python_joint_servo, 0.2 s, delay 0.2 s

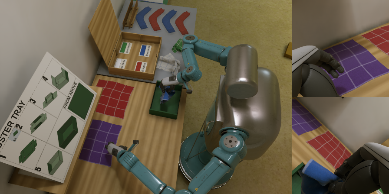R joints 83 32 -75 140 37 -108 87, 426 -83 185, 14 1 -99, 99 8 14, 0, tips 16 36 124, 22 51 126, 7 50 126. L joints 70 60 -66 91 80 -42 35, 601 282 109, 1 -47 -88, -100 0 -1, 57, tips 15 -11 125, 21 -83 125, 4 -83 125. Torso joints 253. Base. Camera 358 618 1256, 13 -50 -85, -97 -25 0
right.servo_j([1.441, 0.555, -1.317, 2.448, 0.651, -1.889, 1.524])
right.gripper.move(0.000)
right.move_thumb(0.016, 0.036, 0.124)
right.move_index(0.022, 0.051, 0.126)
right.move_middle(0.007, 0.050, 0.126)
left.servo_j([1.216, 1.055, -1.155, 1.580, 1.397, -0.730, 0.609])
left.gripper.move(0.057)
left.move_thumb(0.015, -0.011, 0.125)
left.move_index(0.021, -0.083, 0.125)
left.move_middle(0.004, -0.083, 0.125)
torso.move(0.253)
base.move(0.000, 0.000, 0.000)

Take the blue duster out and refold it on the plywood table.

right.servo_j([1.651, 0.453, -1.412, 2.373, 0.734, -1.851, 1.628])
right.move_thumb(0.018, 0.065, 0.112)
right.move_index(0.019, 0.031, 0.116)
right.move_middle(0.005, 0.039, 0.120)
left.servo_j([1.104, 1.184, -1.084, 1.652, 1.707, -0.633, 0.437])
left.move_index(0.021, -0.082, 0.125)
left.move_middle(0.004, -0.082, 0.125)
torso.move(0.251)
